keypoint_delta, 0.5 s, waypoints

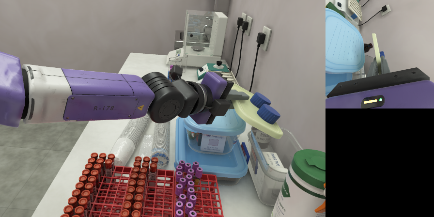R 214 270 578, 80 24 56, 30 -96 -1, 10. Camera 510, 3 47 88, 100 -6 0

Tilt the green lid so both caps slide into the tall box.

R545484499464550501471577501
